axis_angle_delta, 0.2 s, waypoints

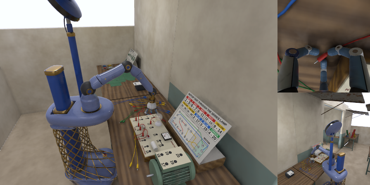R 556 180 1, 0 -1 -100, -4 -100 1, 27, tips 0 -22 133, 19 9 131, -19 11 133. Base. Camera 472 -1035 909, -3 88 -48, 100 3 1

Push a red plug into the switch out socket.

position: -0.1 -0.2 -0.4; rotation: 0.72 0.32 -0.61 0.7; gripper: 2.9; thumb: 0.0 -0.1 0.0; index: 0.0 0.5 0.3; middle: -0.1 0.1 0.0
